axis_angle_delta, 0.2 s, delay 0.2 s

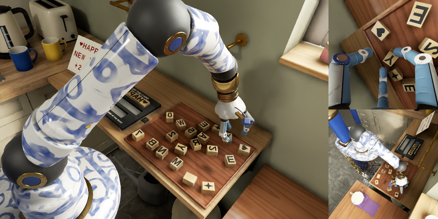R 588 -169 53, 19 -27 -94, -49 81 -33, 48, tips 0 -32 147, 28 16 147, -28 16 147. Base. Camera 20 -359 605, 57 51 -65, 69 -72 4

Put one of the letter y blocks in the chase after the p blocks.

position: 0.0 0.0 -0.9; gripper: 3.6; thumb: 0.0 0.8 0.0; index: -0.7 -0.4 0.0; middle: 0.7 -0.4 0.0
base: 0.0 0.0 0.0
